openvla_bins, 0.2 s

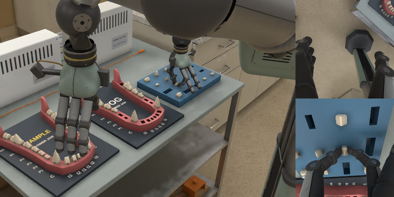R 128 -71 1671, -4 84 54, 75 38 -53, 10, tips 0 -15 145, 23 99 133, 0 13 147, -23 98 134. L -131 52 796, -5 84 54, 18 -52 83, 126, tips 0 76 145, 23 -74 147, 0 -74 147, -23 -74 147. Base. Camera 882, 5 -84 -54

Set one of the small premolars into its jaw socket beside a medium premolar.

128 127 127 128 128 128 13 128 128 128 128 128 128 128 128 128 128 128 128 128 128 128 128 128 128 255 128 128 128 128 128 128 128 128 128 128 128 128 128 128 128
